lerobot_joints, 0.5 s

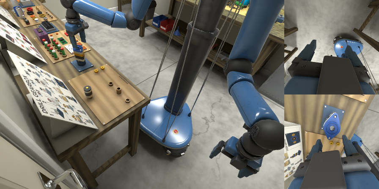R joints 45 14 99 0 -112 30, 382 -521 972, 0 0 -100, -97 -25 0, 66. L joints 25 14 90 0 -104 -25, 477 403 924, 0 0 -100, 0 -100 0, 94. Torso joints 788. Base. Camera 832 242 1484, -56 -36 -75, -61 79 7
{"right_j1.pos": 45.5, "right_j2.pos": 13.5, "right_j3.pos": 99.0, "right_j4.pos": 0.2, "right_j5.pos": -112.3, "right_j6.pos": 30.3, "right_grip.pos": 70, "left_j1.pos": 25.4, "left_j2.pos": 13.6, "left_j3.pos": 90.0, "left_j4.pos": 0.0, "left_j5.pos": -103.6, "left_j6.pos": -25.4, "left_grip.pos": 100, "t1.pos": 788.1, "forward.pos": 0.0, "left.pos": 0.0, "turn_left.pos": 0.0}

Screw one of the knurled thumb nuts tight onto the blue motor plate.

{"right_j1.pos": 39.2, "right_j2.pos": 5.6, "right_j3.pos": 104.5, "right_j4.pos": 0.2, "right_j5.pos": -109.9, "right_j6.pos": -17.3, "right_grip.pos": 70, "left_j1.pos": 25.4, "left_j2.pos": 13.6, "left_j3.pos": 90.0, "left_j4.pos": 0.0, "left_j5.pos": -103.6, "left_j6.pos": -25.4, "left_grip.pos": 100, "t1.pos": 788.1, "forward.pos": 0.0, "left.pos": 0.0, "turn_left.pos": 0.0}
